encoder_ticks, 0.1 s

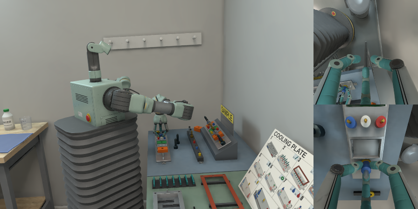R joints 71 19 -85 105 -145 114 117, 439 -31 883, 0 0 -100, -35 94 0, 16, tips 0 -16 145, 14 10 146, -13 9 145. L joints 83 59 -81 130 -130 115 100, 379 262 985, 0 0 -100, 39 92 0, 27, tips 0 22 147, 18 -11 146, -18 -10 146. Torso joints 400. Base. Camera -593 -1238 1502, 62 74 -25, 76 -65 -6
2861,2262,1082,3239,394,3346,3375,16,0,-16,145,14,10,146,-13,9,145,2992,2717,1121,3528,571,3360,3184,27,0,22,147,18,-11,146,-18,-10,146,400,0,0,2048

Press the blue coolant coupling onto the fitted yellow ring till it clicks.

2866,2263,1083,3241,398,3351,3374,19,0,-18,145,15,11,146,-14,10,145,2988,2704,1118,3520,567,3356,3185,27,0,21,147,19,-11,147,-19,-11,146,400,0,0,2048
